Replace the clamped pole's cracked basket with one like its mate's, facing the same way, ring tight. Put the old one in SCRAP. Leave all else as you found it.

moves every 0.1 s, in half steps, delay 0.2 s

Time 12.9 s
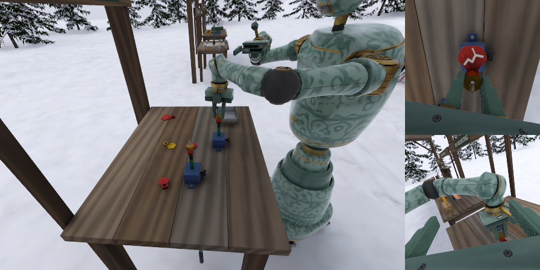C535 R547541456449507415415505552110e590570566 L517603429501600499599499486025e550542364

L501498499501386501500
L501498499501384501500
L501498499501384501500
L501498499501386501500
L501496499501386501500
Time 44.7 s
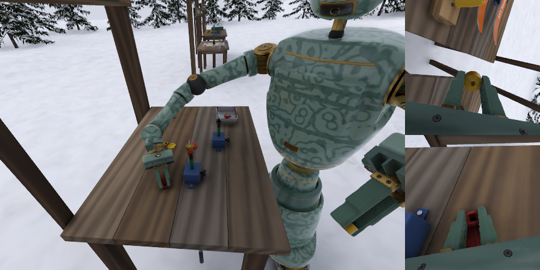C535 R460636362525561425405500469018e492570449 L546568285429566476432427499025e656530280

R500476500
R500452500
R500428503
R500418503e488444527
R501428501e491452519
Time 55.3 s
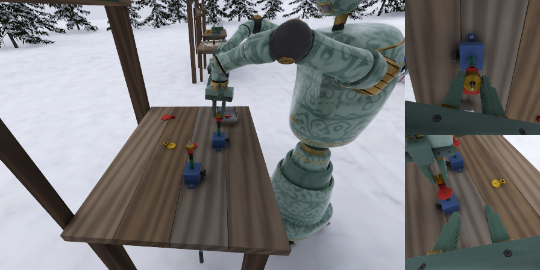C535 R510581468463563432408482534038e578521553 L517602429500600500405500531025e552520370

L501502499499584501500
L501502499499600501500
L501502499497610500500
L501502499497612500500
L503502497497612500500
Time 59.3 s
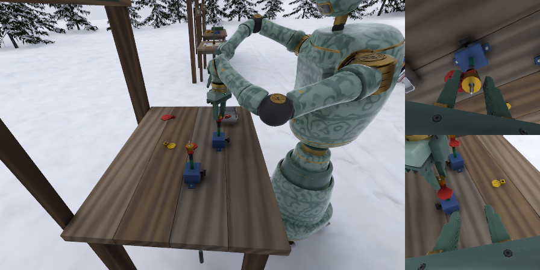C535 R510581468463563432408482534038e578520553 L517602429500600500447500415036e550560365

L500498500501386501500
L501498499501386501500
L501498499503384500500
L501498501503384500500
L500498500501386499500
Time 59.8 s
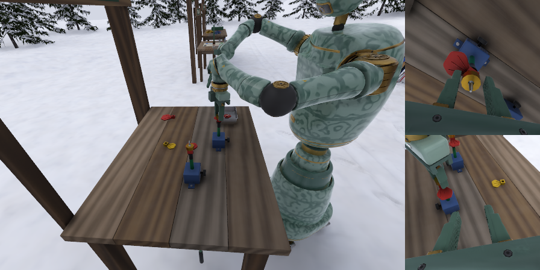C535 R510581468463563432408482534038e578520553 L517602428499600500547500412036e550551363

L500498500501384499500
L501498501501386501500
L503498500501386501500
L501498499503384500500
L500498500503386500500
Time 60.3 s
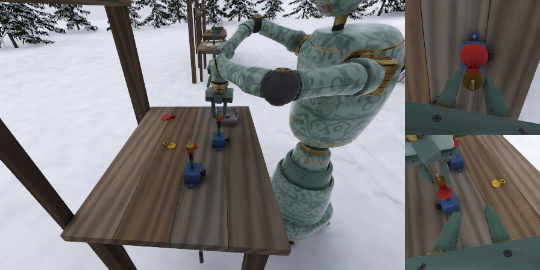C535 R510581468463563432408482534038e578520553 L517602429500600500600500496036e549543363

L500498500501386499500
L501498501501386499500
L501498501501384501500
L503498500501386501500
L501498499503386500500
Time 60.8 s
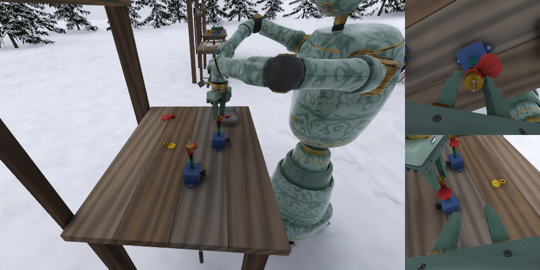C535 R510581468463563432408482534038e578520553 L517602429500600500553500585036e550534364

L500498500503386500500
L500498500501394499500
L501498501501432499500
hold
hold
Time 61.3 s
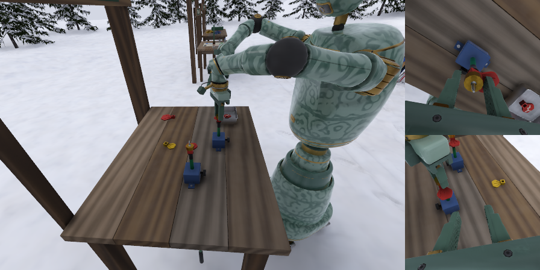C535 R510581468463563432408482534038e578520553 L517602429500600500465500594036e551527367

L501498499500500500464
hold
hold
hold
L500500497499508501500
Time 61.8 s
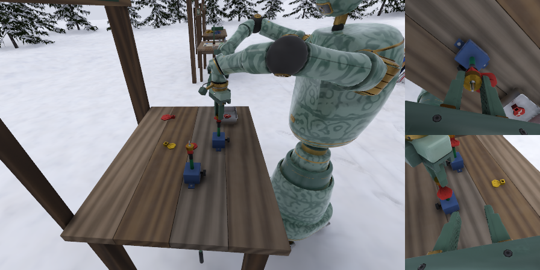C535 R510581468463563432408482534038e578520553 L517602429500600500464500593025e551527367

L500500497499548501500
L500500497499590501500
L500500497497612500500
L500500497497614500500
L501500496497614500500
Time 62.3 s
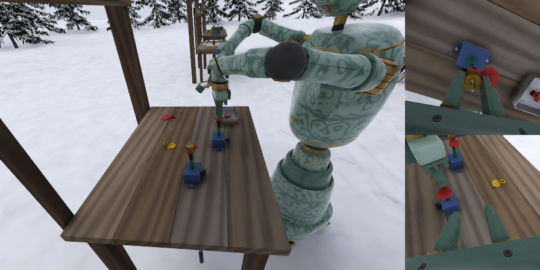C535 R510581468463563432408482534038e578520553 L517602429500600501516499599025e550532365

L501500496496616502500
L501500496497616503500
L500502497499616501500
L500502497496614502500
L500502497496616502500
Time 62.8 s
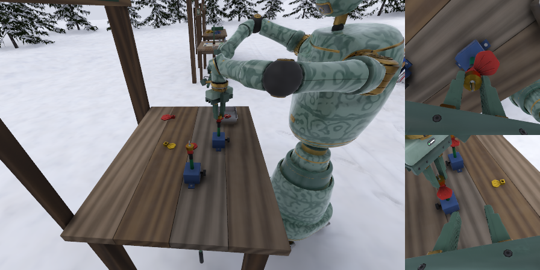C535 R510581468463563432408482534038e578520553 L517602429501600501593499536025e550541363

L500502497497616500500
L500502497499614501500
L500502497499614501500
L501502496497616500500
L500502497497614500500
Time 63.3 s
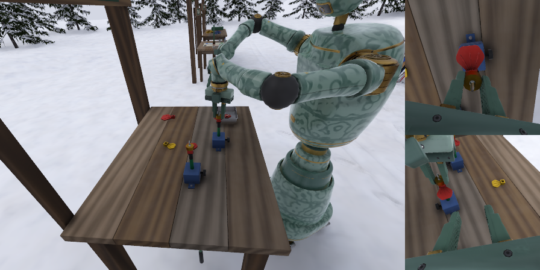C535 R510581468463563432408482534038e578520553 L517602429501600501577500437025e549549363

L500502497499614501500
L500502497499616501500
L500502497496616502500
L500502497497616503500
L500502497499616501500
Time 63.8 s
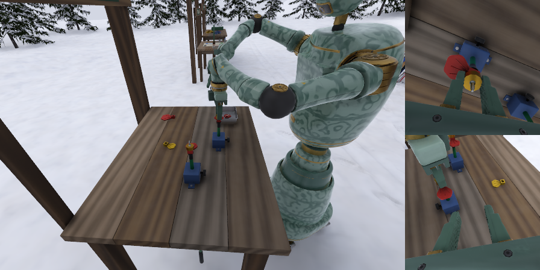C535 R510581468463563432408482534038e578520553 L517602429501600501485501401025e550557364

L500502497497616500500
L500502497497610500500e505538513
L500502497497568500500
L500502497499526501500
L500502497499504501500
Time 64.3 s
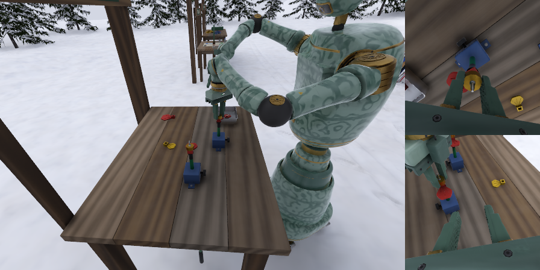C535 R510581468463563432408482534038e578520553 L517602429501600501412501452025e550564367

hold
hold
hold
L500502497499500501511
hold
hold
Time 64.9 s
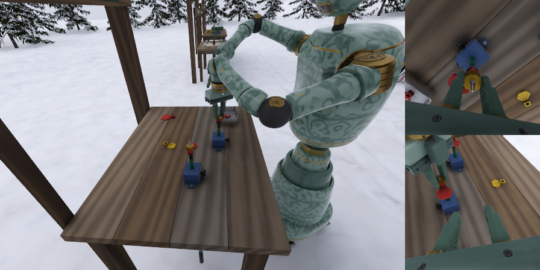C535 R510581468463563432408482534038e578520553 L517602429500600500411501454036e551565367

hold
L503498500500482500500
L503500500500438500500
L500500500501402501500
L500498500501388501500
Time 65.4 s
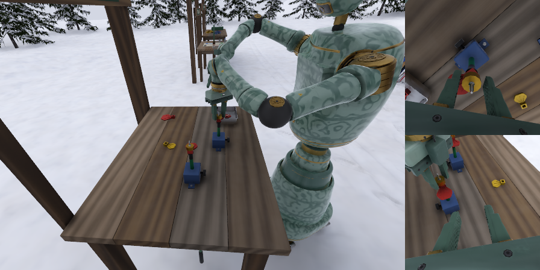C535 R510581468463563432408482534038e578520553 L517603429500600500422500438036e550563366

L501498501501386501500
L503498500501386501500
L501498499501386501500
L500498500503384500500
L500498500503386500500
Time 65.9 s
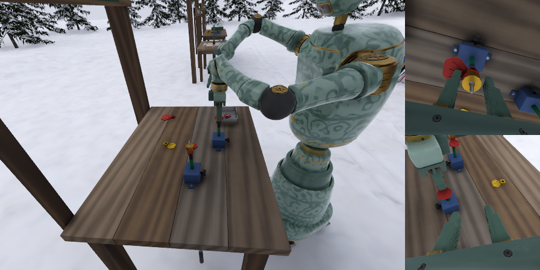C535 R510581468463563432408482534038e578520553 L517603429500600500513500401036e550554364

L501498499501386499500
L501498499500384500500
L500498500501386501500
L501498501501388501500
L503498500503384500500
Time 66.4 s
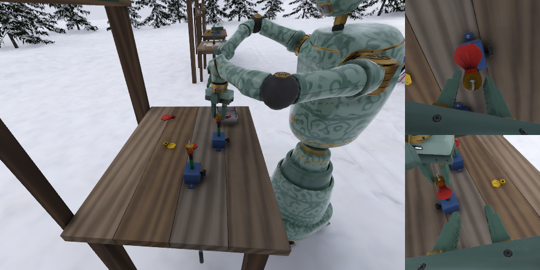C535 R510581468463563432408482534038e578520553 L517603429500600500592500461036e549546363

L503498500503386500500
L500498500503386500500
L500498500501386499500
L501498499501386499500
L503498500501384501500
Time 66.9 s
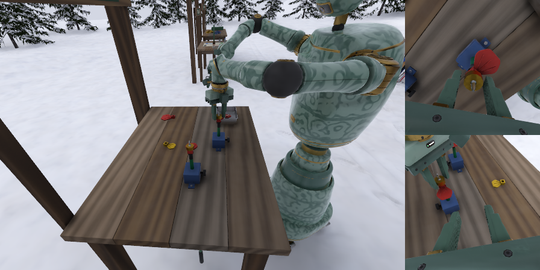C535 R510581468463563432408482534038e578520553 L517603429500600500580500560036e550538364

L501498501501386501500
L501498501503388500500
L500498500503386500500
L501498499501402499500
L501498499500444500500
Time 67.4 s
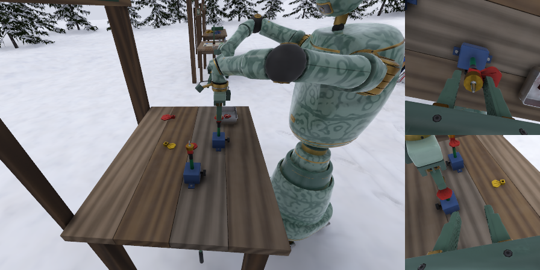C535 R510581468463563432408482534038e578520553 L517603429500600500488500599036e551529366

hold
hold
L500498500500502500464
hold
L501498499500500500500
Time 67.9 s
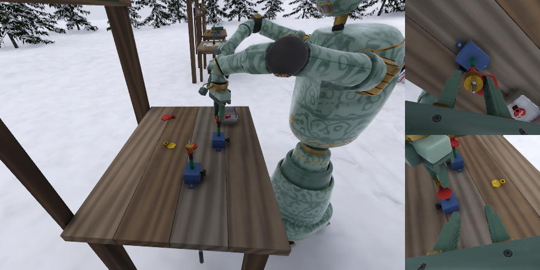C535 R510581468463563432408482534038e578520553 L517603429500600500464500593028e551527367

hold
L501500499500518500500
L501500499500560500500
L501500499497596500500
L501500496497612500500
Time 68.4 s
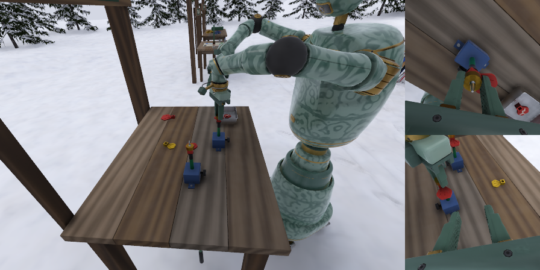C535 R510581468463563432408482534038e578520553 L517603429500600500482500598025e551529366

L501500496497614500500
L501500496497614500500
L501500496497614500500
L501500496497616500500
L500500497496616502500
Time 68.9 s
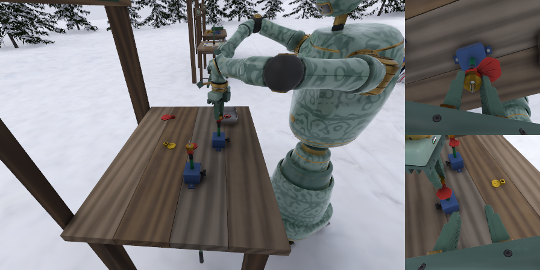C535 R510581468463563432408482534038e578520553 L517602429500600501575499566025e550538364

L500500497496616502500
L500502497496616502500
L500502497499614501500
L500502497499614501500
L500502497499616501500
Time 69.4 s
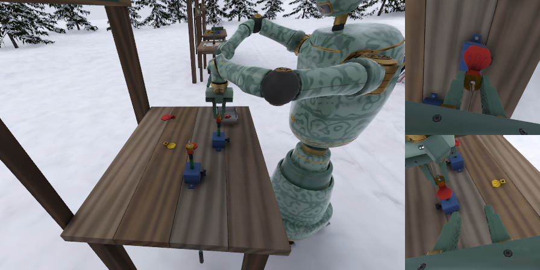C535 R510581468463563432408482534038e578520553 L517602429501600500595500468025e549546363

L500502497499616501500
L500502497496614502500
L500502497496616502500
L500502497499616501500
L499502499497614500500
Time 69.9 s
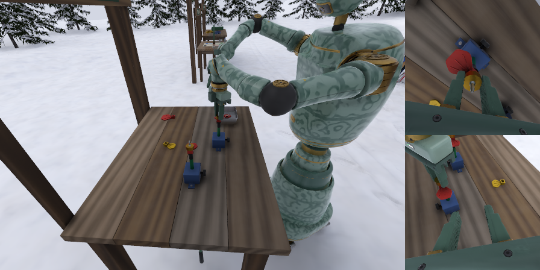C535 R510581468463563432408482534038e578520553 L517602429500600500519500402025e549554364

L499502499497614500500
L499502499497614500500
L499502499497616500500e505538513
L499502499499600501500
L499502499499554501500
